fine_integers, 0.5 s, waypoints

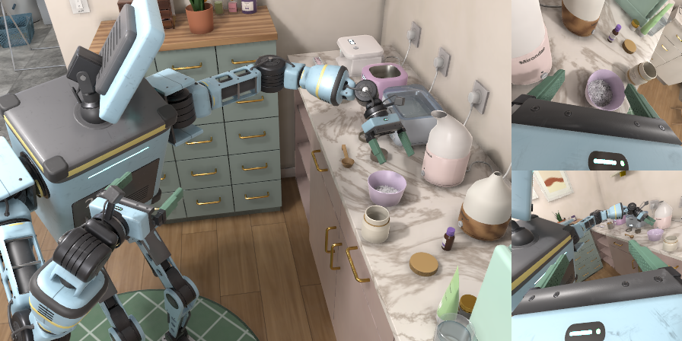R 408 -46 1209, -40 92 -7, 92 39 -9, 110. L 551 654 977, 75 -27 -60, -19 -96 20, 110. Camera 1103 -377 1792, -60 53 -60, 69 72 -6
40752,-4642,120921,-9970,-13835,-8137,11000,55098,65385,97682,25943,-1283,12351,11000

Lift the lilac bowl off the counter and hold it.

40762,-4653,120923,-9965,-13833,-8140,11000,54536,65801,96910,26183,-1161,11879,11000
